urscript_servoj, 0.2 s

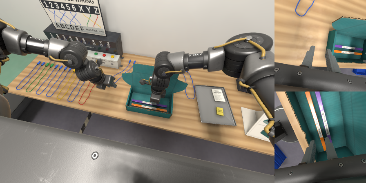R joints 85 1 -114 93 -66 -7 -85, 456 -18 122, 2 2 -100, 100 -7 2, 25. L joints 90 46 -116 124 -49 -29 -24, 473 235 179, 34 -22 -92, -7 -98 20, 30. Torso joints 862. Base. Camera 117 16 744, 52 10 -85, 20 -98 0
servoj([1.4833, 0.0142, -1.9818, 1.6189, -1.1467, -0.1257, -1.4756]) # right
rq_move(197) # right
servoj([1.5624, 0.8088, -2.0168, 2.1690, -0.8500, -0.5135, -0.4262]) # left
rq_move(186) # left
set_torso([0.862])
set_base([0.000, 0.000, 0.0000])

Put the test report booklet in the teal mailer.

servoj([1.4954, 0.2173, -1.9862, 1.7835, -1.1093, -0.2120, -1.3525]) # right
rq_move(108) # right
servoj([1.5644, 0.8065, -2.0168, 2.1712, -0.8535, -0.5147, -0.4208]) # left
set_base([0.000, 0.000, 0.0003])
